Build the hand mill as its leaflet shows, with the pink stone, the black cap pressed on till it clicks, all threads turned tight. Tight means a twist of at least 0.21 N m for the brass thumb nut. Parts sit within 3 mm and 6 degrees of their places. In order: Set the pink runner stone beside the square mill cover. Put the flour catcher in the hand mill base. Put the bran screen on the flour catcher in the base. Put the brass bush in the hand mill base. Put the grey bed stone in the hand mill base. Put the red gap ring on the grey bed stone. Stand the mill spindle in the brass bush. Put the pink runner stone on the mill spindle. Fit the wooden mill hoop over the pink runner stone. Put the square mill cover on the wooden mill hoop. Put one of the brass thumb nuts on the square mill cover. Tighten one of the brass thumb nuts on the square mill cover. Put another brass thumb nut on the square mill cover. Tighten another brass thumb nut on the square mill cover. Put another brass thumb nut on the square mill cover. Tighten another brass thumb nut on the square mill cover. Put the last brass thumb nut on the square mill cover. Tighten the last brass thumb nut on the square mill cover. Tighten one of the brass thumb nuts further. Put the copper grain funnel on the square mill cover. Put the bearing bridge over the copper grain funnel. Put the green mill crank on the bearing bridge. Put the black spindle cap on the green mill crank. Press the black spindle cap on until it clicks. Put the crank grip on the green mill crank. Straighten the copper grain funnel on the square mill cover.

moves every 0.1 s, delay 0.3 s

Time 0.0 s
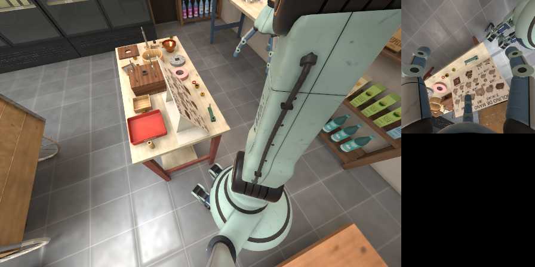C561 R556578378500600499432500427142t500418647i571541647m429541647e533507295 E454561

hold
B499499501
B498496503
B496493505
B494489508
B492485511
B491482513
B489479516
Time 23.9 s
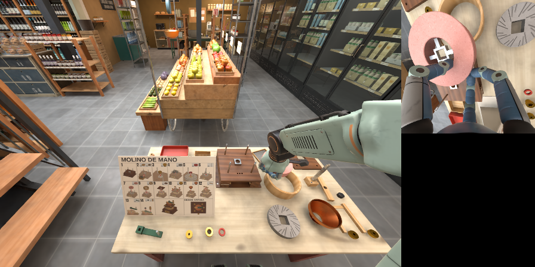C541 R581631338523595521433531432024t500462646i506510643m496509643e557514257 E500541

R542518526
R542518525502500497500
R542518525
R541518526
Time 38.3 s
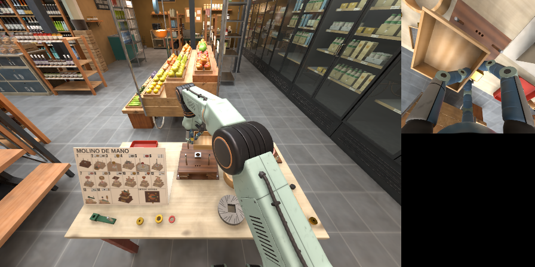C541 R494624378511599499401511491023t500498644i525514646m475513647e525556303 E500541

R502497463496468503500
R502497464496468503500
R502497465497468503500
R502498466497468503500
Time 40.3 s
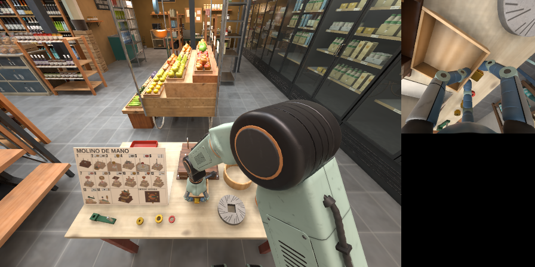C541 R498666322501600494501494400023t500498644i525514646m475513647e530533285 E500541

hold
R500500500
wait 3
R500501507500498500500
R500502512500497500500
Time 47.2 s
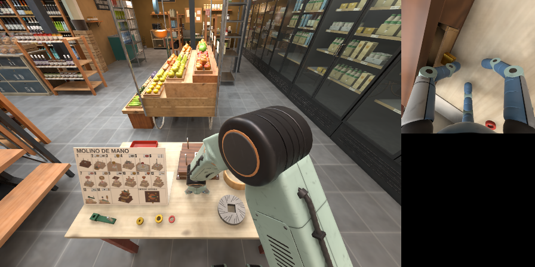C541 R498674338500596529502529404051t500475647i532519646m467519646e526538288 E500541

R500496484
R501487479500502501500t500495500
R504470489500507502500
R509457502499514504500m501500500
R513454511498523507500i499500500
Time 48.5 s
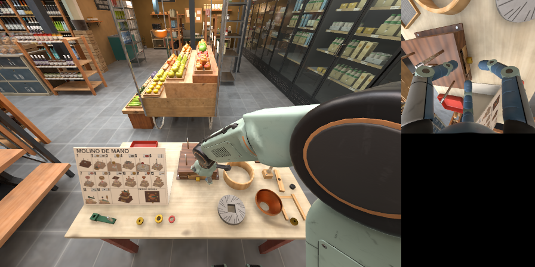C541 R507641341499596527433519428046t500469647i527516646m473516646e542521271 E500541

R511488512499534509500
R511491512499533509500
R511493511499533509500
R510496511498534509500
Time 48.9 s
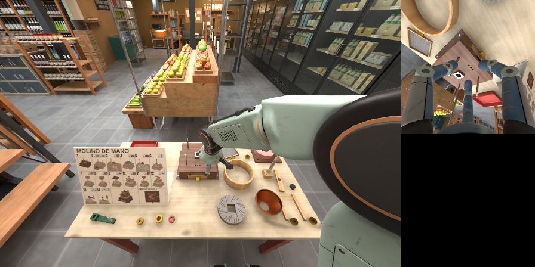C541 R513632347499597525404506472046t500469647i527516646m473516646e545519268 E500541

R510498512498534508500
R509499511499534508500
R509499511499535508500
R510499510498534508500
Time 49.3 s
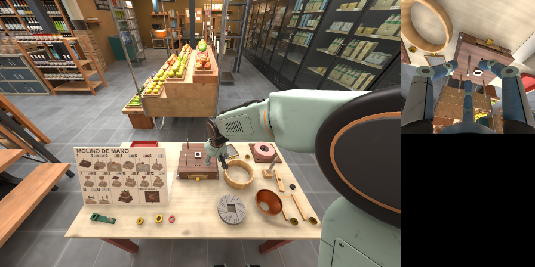C541 R517628352498597524403492524046t500469647i527516646m473516646e546520270 E500541

R510499511499533508500
R510500511499534508500
R509501510498535508500
R509502510498535508500
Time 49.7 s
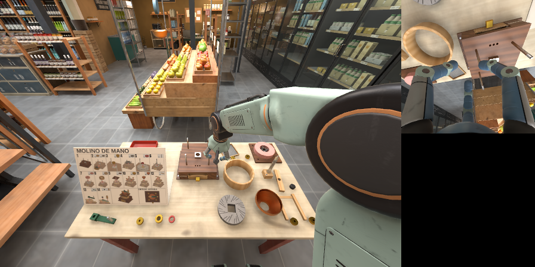C541 R521628357498598522429484569046t500469647i527516646m473516646e547522273 E500541

R509502511499534507500
R509503511499534507500
R508503509499529506500
R504502504499515503500
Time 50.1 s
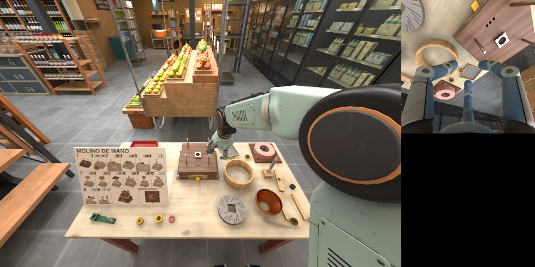C541 R525628362498598520476480595046t500469647i527516646m473516646e548523276 E500541

R501501501500504501500
hold
hold
R504502504499514503500
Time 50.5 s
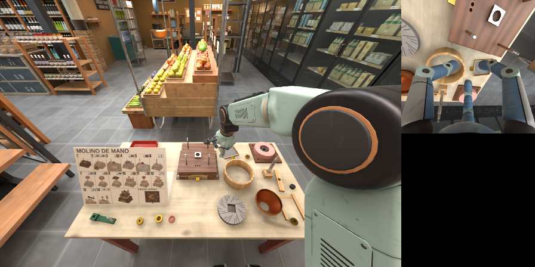C541 R528629365498598519516482597046t500469647i527516646m473516646e548525279 E500541

R508505509499529506500
R510508511498534507500
R510509511498534507500
R510509511498535506500
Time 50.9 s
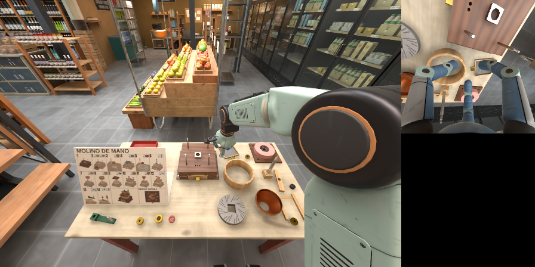C541 R529630366497598519525482595046t500469647i527516646m473516646e548526280 E500541

R510510511498535506500
R510510511498535506500
R510510511499535506500
R510510512499535506500
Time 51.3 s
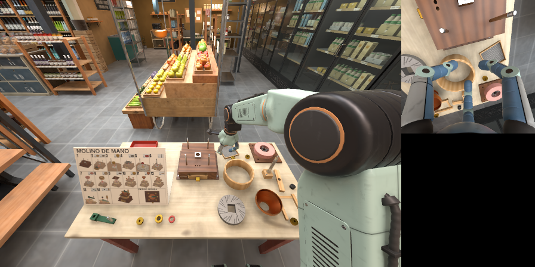C541 R533634371497599517571490570046t500469647i527516646m473516646e549529285 E500541

R510511512498534506500
R511511512498534506500
R511511512498535505500
R511512513498535505500
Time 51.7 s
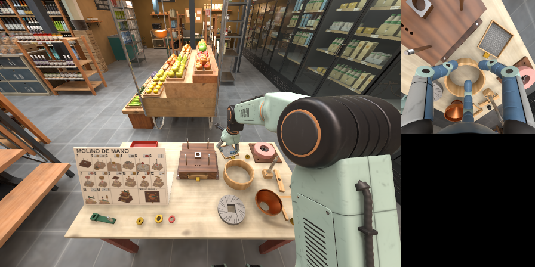C541 R537638376497599515597499524046t500469647i527516646m473516646e550534291 E500541

R512512514498535505500
R513512514499534505500
R513514515499535505500
R514516516498536505500
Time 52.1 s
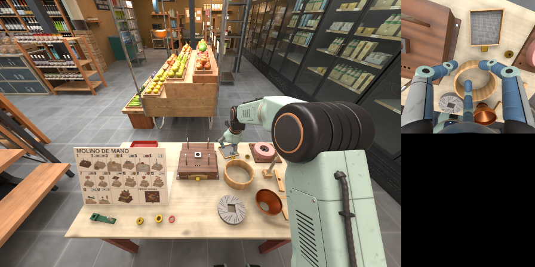C541 R542643381496599513595507471046t500469647i527516646m473516646e552539297 E500541

R515518517498534504500
R515526517498531504500
R514533515499526503500
R509532510499516502500
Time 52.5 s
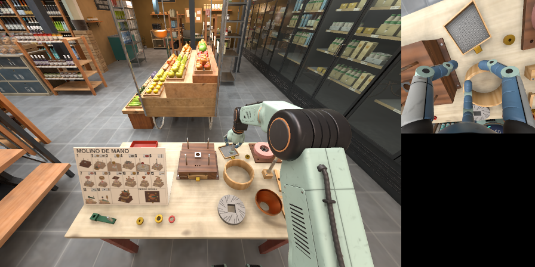C541 R548649388496599512567512427046t500469647i527516646m473516646e554547303 E500541

R504525504500506501500
R501514501
hold
hold
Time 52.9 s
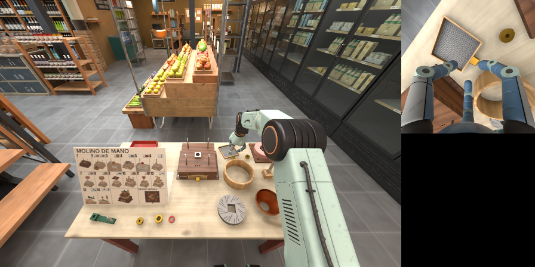C541 R553662394496599511535511407046t500469647i527516646m473516646e556558310 E500541

hold
hold
hold
hold
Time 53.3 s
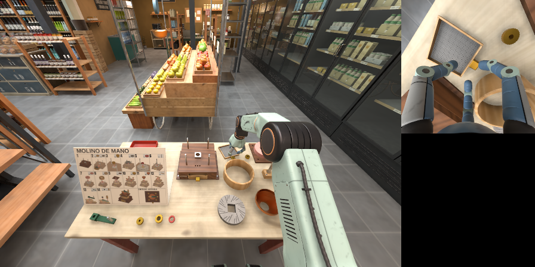C541 R553665395496599511533512406046t500469647i527516646m473516646e556560312 E500541

R500508500
R500517500
R500521500
R500522500
R500518500
R500513500
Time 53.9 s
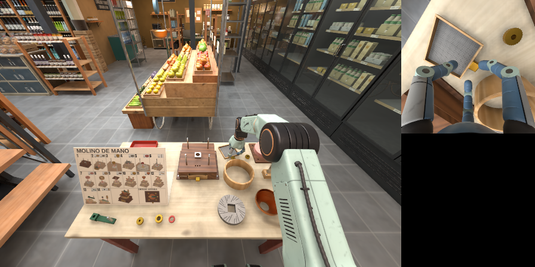C541 R553669395496599511533512407046t500469647i527516646m473516646e556562313 E500541

R500507499
hold
hold
Ri500500501
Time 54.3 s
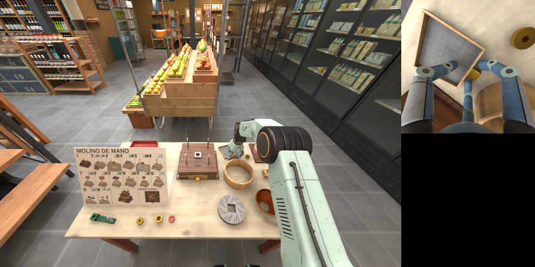C541 R553677394496599511533512407046t500469647i527516646m473516646e556566315 E500541

Rt500506500i497498501m504498501
hold
Rt500506500i496498500m504498500
Rt500506500i495498500m505498500
R500502501t500506500i495498500m505498500
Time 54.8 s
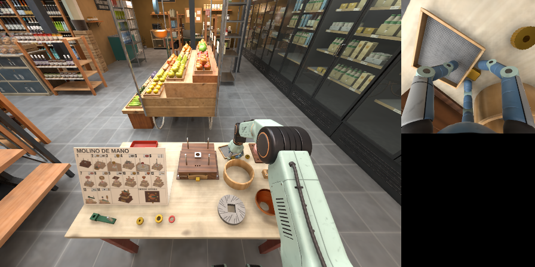C541 R553677394496599511533512407043t500472647i526515647m474514647e556566315 E500541

Rt500506500i495498500m505498500
Rt500506500i495498500m504497500
Rt500506500i496497500m504497500
Rt500506500i496497500m504497500
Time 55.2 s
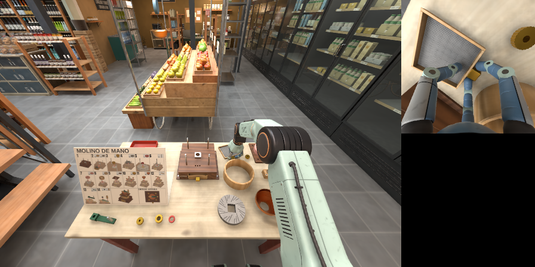C541 R553677395496599511533512407030t500480647i521512647m479512647e556566315 E500541

Rt500506500i500500499m500501500
Rt500506500i500501500m500501500
Rt500506500
Rt500506500
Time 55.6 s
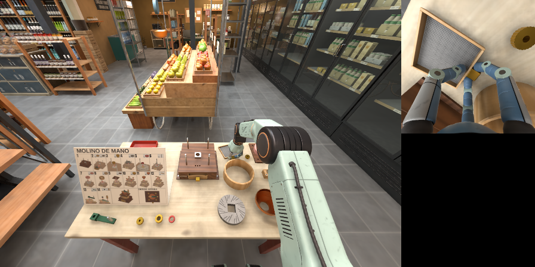C541 R553677394496599511533512407021t500487647i519510647m482510647e556566315 E500541

Rt500506496i492496496m508495496
Rt500517489i476486486m524486486
Rt500526479i464479472m536479472
Rt500528477i462479469m538479468
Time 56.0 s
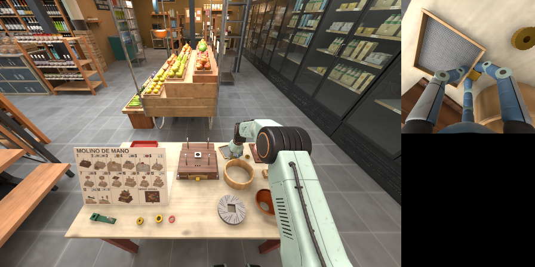C541 R553677395496599511533512407018t500493648i519511647m481511647e556566315 E500541

Rt500528478m537480469
Rt500527479
Rt500526480
hold
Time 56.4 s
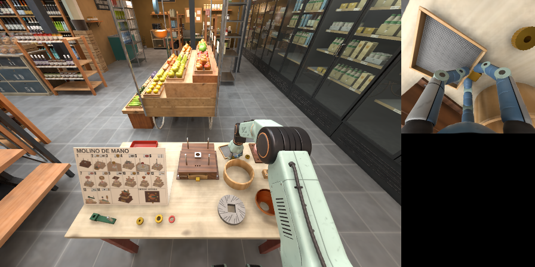C541 R553677394496599511533512407013t500495645i517510645m483509645e556566315 E500541

R500499500
R500495500
R500488500
R500476499
R500465497500498500500
R501457490500493499500
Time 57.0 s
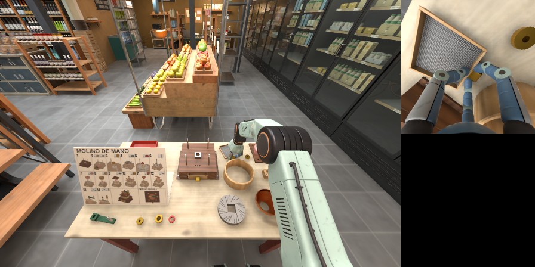C541 R553676394496599511533512407013t500495645i517510645m483509645e556566315 E500541

R503453482500487498500m538480468
R503463474499478497500
R503475467499469497500
R502486467498465497500
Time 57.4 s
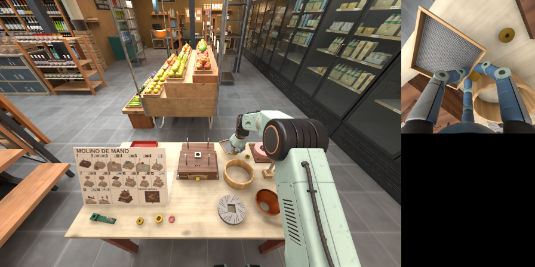C541 R554660391496599511540512409013t500495645i517510645m483509645e556556310 E500541

R501493470498465496500
R500497474499465496500
R499498476499465497500
R498498477498465498500
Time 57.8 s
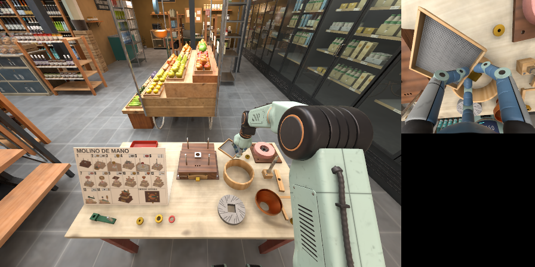C541 R555650378496600509577508437013t500495645i517510645m484509645e557542300 E500541

R497498478498465498500
R497498480499465498500
R496498481499465498500t500525481i462481469m538481468
R496498482498465499500
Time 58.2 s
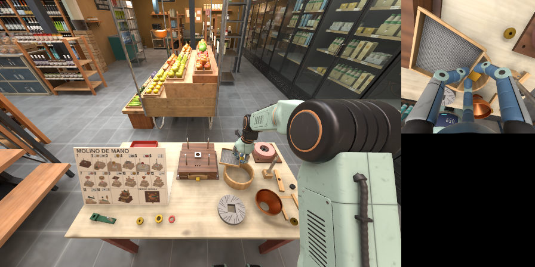C541 R555649367497600505599504485013t500495645i517510645m484509645e557536293 E500541

R496498484498465499500
R495498484499464499500
R494498485499465499500
R493498485498465500500
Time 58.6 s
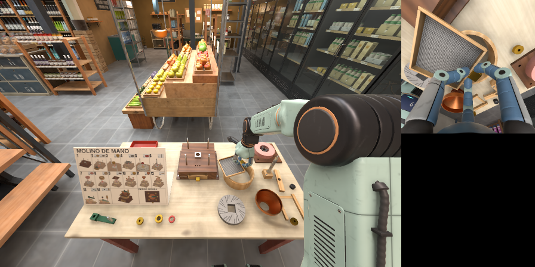C541 R553648359497600502593502538013t500495645i517510645m484509645e556532289 E500541

R493499485498465500500
R493498486499464500500
R493498486498464501500
R492499487498465501500
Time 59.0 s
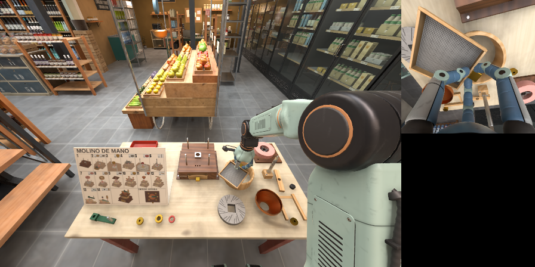C541 R551647352497600499561502579013t500495645i517510645m484509645e555529286 E500541

R492499488498465501500
R491498488499464501500
R491498488499465502500
R491498489498465502500
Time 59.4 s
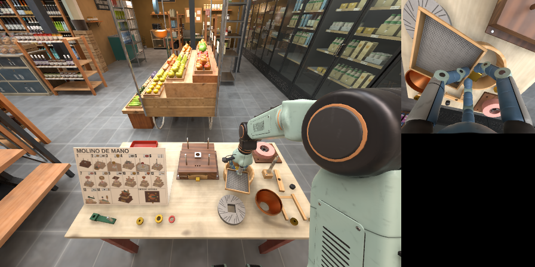C541 R548647346498600496511504599013t500495645i517510645m484509645e554527283 E500541

R491498491498468502500t500524482m539482468
R494499494499480501500
hold
hold
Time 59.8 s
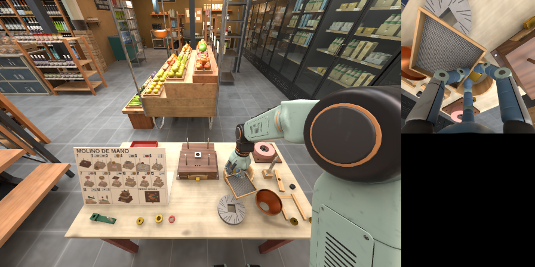C541 R544646341498600493459506591013t500495645i517510645m484509645e553525280 E500541

hold
R496500496499485501500
R491499491498470502500
R488498490498466503500
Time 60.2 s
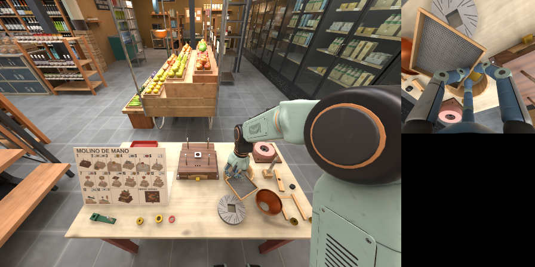C541 R543646340498600492448506585013t500495645i517510645m484510645e552525280 E500541

R487498491499465504500
R487498491499464504500
R487498491498465504500
R486498491498465504500t500523483i462482468
